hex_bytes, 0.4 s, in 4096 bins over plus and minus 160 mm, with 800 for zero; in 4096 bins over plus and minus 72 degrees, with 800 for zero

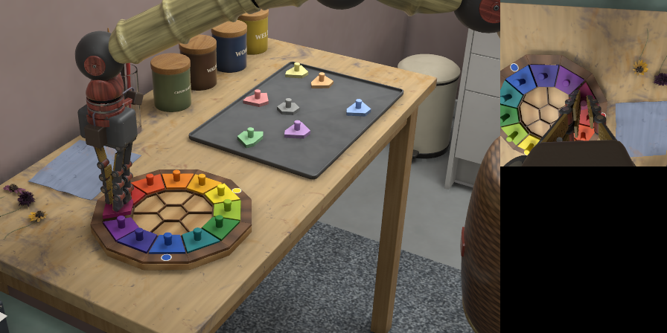R -250 813 1200, 0 100 0, -90 0 45, 13. Base. Camera 1721, 0 53 85, 100 0 0

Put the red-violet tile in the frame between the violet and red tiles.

7FD801878800800800FF3800800800
